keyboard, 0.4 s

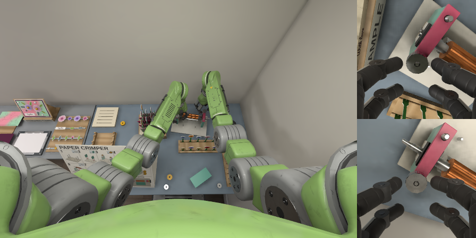R 156 779 489, 0 100 0, -92 0 -40, 32, tips 18 -24 147, 18 24 147, -18 24 147, -18 -24 147. L -1 780 422, 0 100 -1, 92 0 40, 32, tips 19 24 146, 18 -24 147, -18 -24 147, -18 24 146. Base. Head 0 62. Camera 895, 0 88 47, 100 0 0

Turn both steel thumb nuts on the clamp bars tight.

R> a1 f4 L> f3
